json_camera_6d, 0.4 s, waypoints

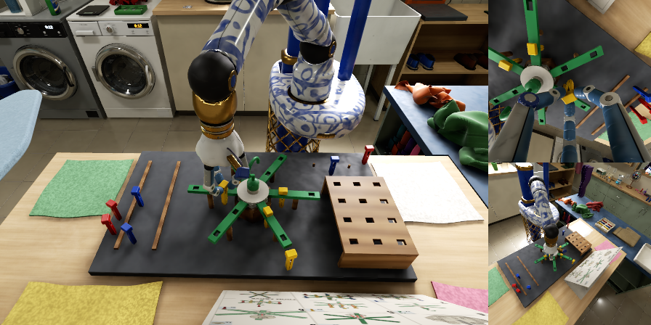R -45 47 607, 2 71 70, -100 1 2, 16, tips 0 -16 147, 14 8 146, -14 8 147. Base. Camera 614, -1 -73 -69
{"arm": {"position": [-0.045, 0.047, 0.607], "rotation": [-0.007, 0.702, -0.712, -1.000, 0.007, 0.017], "gripper": 0.016, "thumb": [0.000, -0.016, 0.147], "index": [0.014, 0.008, 0.146], "middle": [-0.014, 0.008, 0.147]}, "base": [0.000, 0.000, 0.000]}

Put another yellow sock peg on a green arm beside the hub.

{"arm": {"position": [-0.023, 0.065, 0.599], "rotation": [-0.058, 0.703, -0.709, -0.998, -0.029, 0.053], "gripper": 0.002, "thumb": [0.000, -0.010, 0.145], "index": [0.009, 0.005, 0.143], "middle": [-0.008, 0.003, 0.144]}, "base": [0.000, 0.001, 0.000]}
